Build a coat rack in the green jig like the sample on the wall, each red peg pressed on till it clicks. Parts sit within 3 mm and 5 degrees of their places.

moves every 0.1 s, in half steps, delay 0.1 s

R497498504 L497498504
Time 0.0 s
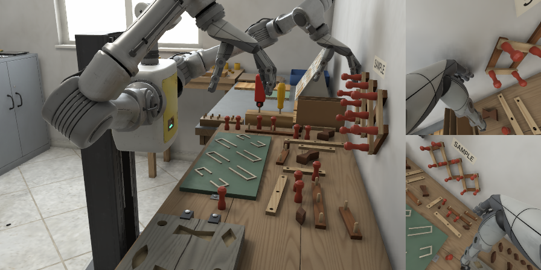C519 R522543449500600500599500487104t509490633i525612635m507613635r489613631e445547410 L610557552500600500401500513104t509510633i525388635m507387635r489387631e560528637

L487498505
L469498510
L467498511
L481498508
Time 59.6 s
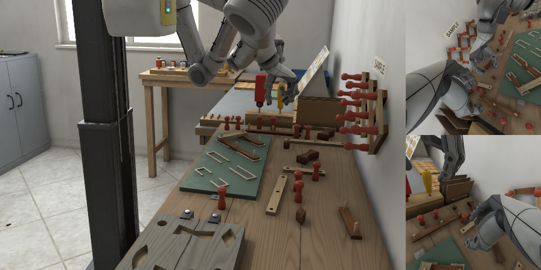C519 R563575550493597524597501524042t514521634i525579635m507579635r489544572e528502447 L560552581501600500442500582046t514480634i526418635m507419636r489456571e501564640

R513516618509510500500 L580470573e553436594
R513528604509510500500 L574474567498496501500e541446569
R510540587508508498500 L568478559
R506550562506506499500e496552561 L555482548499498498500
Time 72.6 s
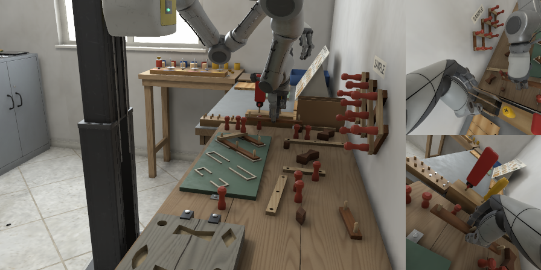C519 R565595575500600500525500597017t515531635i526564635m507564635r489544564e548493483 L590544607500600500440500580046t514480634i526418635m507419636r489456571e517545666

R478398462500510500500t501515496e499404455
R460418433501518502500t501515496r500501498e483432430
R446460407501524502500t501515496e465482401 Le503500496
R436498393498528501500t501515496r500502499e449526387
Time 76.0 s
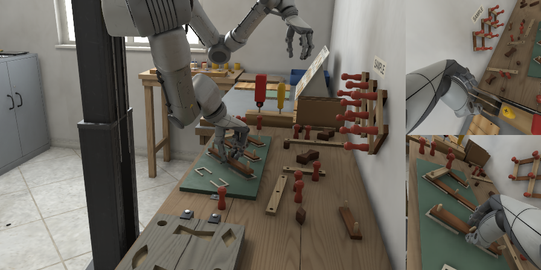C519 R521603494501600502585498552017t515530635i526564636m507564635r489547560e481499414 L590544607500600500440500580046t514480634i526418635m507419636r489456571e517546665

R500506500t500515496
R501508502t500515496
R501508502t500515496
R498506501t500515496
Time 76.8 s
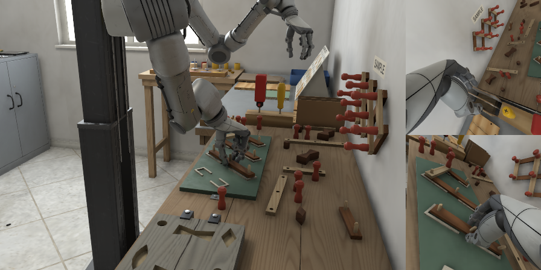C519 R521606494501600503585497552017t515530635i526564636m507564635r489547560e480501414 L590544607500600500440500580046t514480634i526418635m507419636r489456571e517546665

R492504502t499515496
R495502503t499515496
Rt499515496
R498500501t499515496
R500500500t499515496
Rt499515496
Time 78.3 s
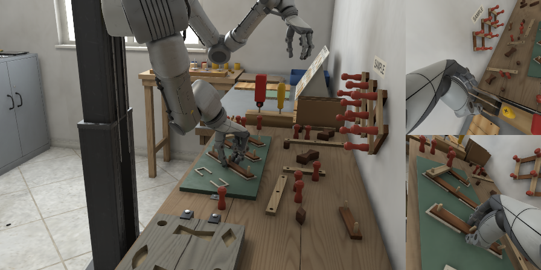C519 R521606495501600503585498552020t515529635i526566636m507566636r489547560e480502415 L590544607500600500440500580046t514480634i526418635m507419636r489456571e517546665

R497496499t499495500i500505500m500505500
R499484498t499492499i500509499m500509500r500498505
R505466493500500500500t499491499i500512499m500511500
R513452482500504500500t499492500i500512500m500511500r500499506e503454489
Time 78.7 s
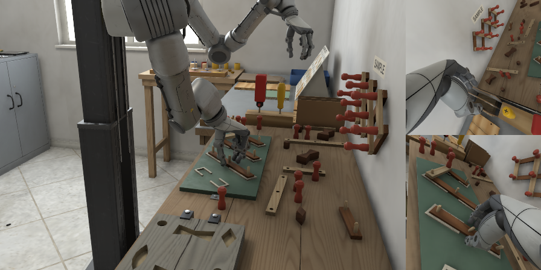C519 R521604494501600503585498552033t514523634i526572636m507572635r489545563e480501414 L590544607500600500440500580046t514480634i526418635m507419636r489456571e517546665

R525448466500508500500t499492500i500511500m500511500r500499506
R543454445498514501500t499491500i500510500m500511500r500499505
R557466429498518501500i500508500m500509500r500499504
R566478415500522500500t500497500
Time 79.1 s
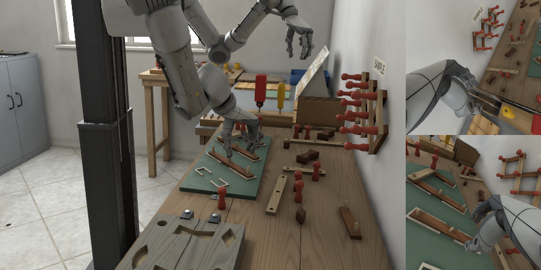C519 R529595485500600503589498546057t512513634i526586635m507586635r489544570e479490411 L590544607500600500440500580046t514480634i526418635m507419636r489456571e517546665

R571486408500526500500e494466494
R571492408497528499500t500501500e506476499
R572494410497528499500
R571494408497528499500
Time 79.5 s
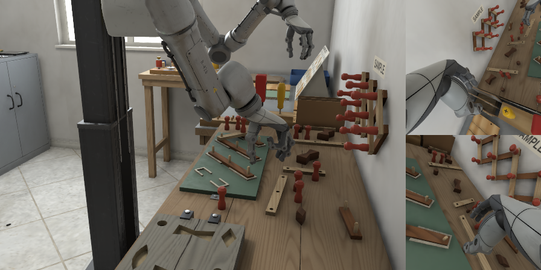C519 R544592465500600502596499528062t512512634i526590636m507590635r489544571e477483410 L590544607500600500440500580046t514480634i526418635m507419636r489456571e517546665

R571492408497528499500
R571492408497528499500
R570496410498528501500
R569496413497526499500e540496511
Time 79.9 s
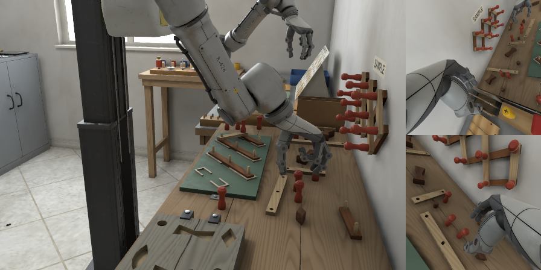C519 R560591445500600502600500507061t512512634i526590636m507590635r489544571e479481410 L590544607500600500440500580046t514480634i526418635m507419636r489456571e517546665

R562502421497522499500
R555510430497518499500
R543522445497514499500
R530530459497510499500
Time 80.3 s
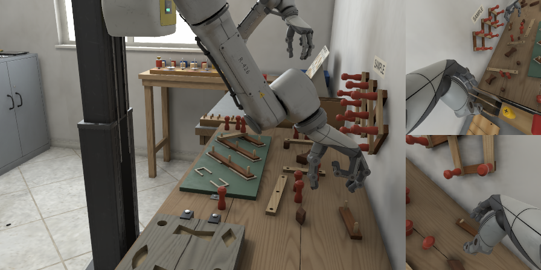C519 R572592430500600501600500493061t512512634i526590636m507590635r489544571e486481412 L590544607500600500440500580046t514480634i526418635m507419636r489456571e517546665

R516532475497506499500
R506530490
R501520497
hold
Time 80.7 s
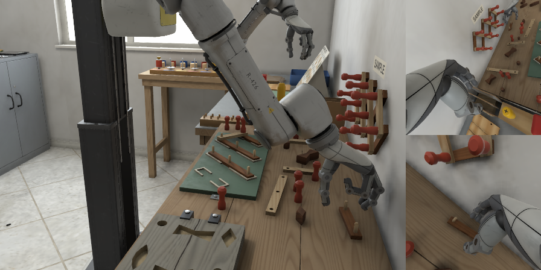C519 R577600423500600501599500488061t512512634i526590636m507590635r489544571e489488414 L590544607500600500440500580046t514480634i526418635m507419636r489456571e517546665

R497500504
hold
hold
hold
R498516501
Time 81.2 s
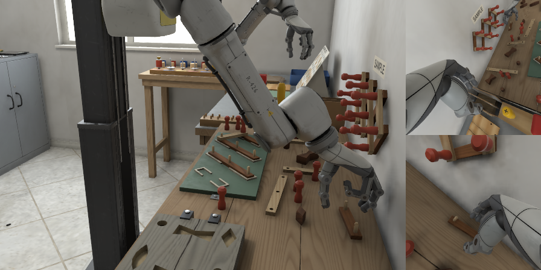C519 R577601424500600500599500488061t512512634i526590636m507590635r489544571e489490415 L590544607500600500440500580046t514480634i526418635m507419636r489456571e517546665

R496534502500502500500
R497540504
R499534503
R497524504
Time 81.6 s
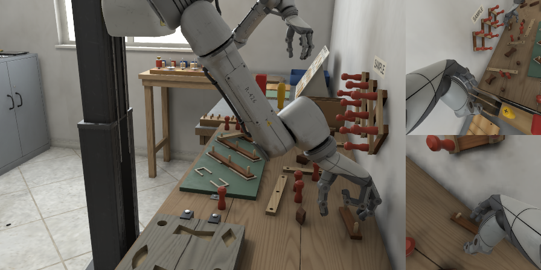C519 R577607423500600500599500487061t512512634i526590636m507590635r489544571e489496416 L590544607500600500440500580046t514480634i526418635m507419636r489456571e517546665

R496512502
hold
R498502501
hold
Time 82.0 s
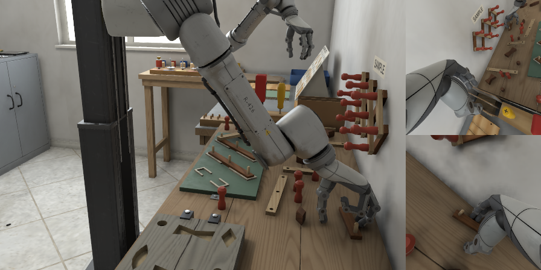C519 R577610424500600500599500487061t512512634i526590636m507590635r489544571e489500417 L590544607500600500440500580046t514480634i526418635m507419636r489456571e517546665

hold
Rt500502500i500498500m500498500
Rt501505500i500495500m500495500
Rt501509500i500492500m500492500
Rt502512500i500489500m500489500
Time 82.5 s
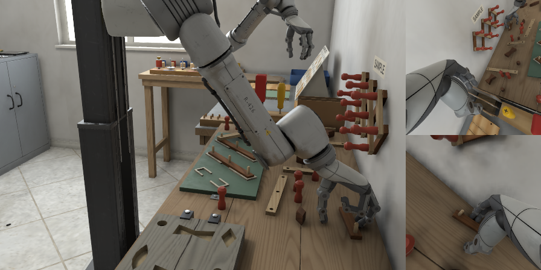C519 R577610424501600500599499487060t512512634i526588636m507588635r489544571e489500417 L590544607500600500440500580046t514480634i526418635m507419636r489456571e517546665

Rt502511500i500488500m500489500
Rt502511500i500487500m500489500
Rt502510500i499488500m500489500
Rt502510500i499487499m500489500
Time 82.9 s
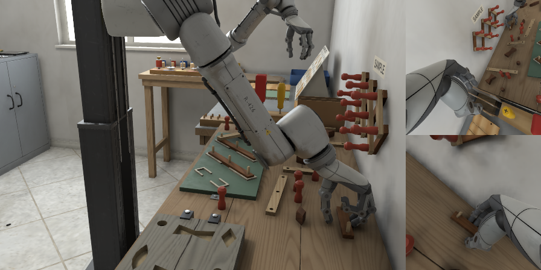C519 R578610423501600500599500487033t514524634i526574636m507573635r489544571e489500417 L590544607500600500440500580046t514480634i526418635m507419636r489456571e517546665

Rt502510500i499492499
Rt502511500i500493499m500495500
Rt500501499i500499499m500499499
Rt500504498i499496499m499497498r500500499
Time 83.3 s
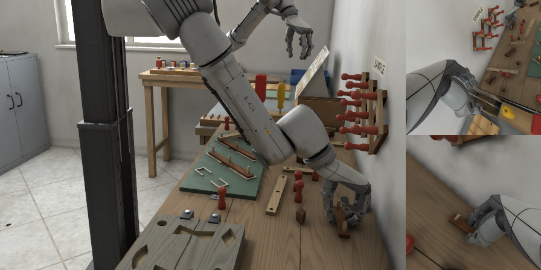C519 R577610423500600500599500487019t515531635i526567636m507566636r489544571e489499417 L589544607500600500440500580046t514480634i526418635m507419636r489456571e517546665

Rt500508497i499494498m499494497r500500497
Rt501510497i499494498
Rt501512497i499494498r500500497
R497494504500500500500t501512497r500500497
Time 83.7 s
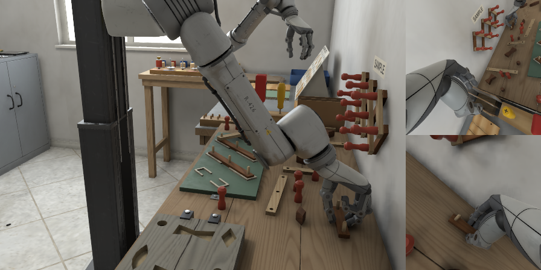C519 R577610423500600500599500487018t515531634i526565635m506564635r489544568e489499417 L590544607500600500440500580046t514480634i526418635m507419636r489456571e517546665

R497484504t501511498r500500497
R499474503t501511498r500500497
R495466503t500511497r500501497
R488452507500496500500t500511497r500501497
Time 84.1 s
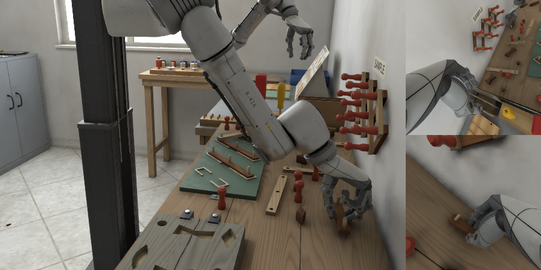C519 R577607424500600500599500487018t515531634i525565635m506564635r489544565e489497416 L590544607500600500440500580046t514480634i526418635m507419636r489456571e517546665

R479440516500492500500t500511497r500501497
R460438531500488500500t500511497
R438444545500484500500t500511497r500501498e470442482
R419462557501480502500t500511497e459456483
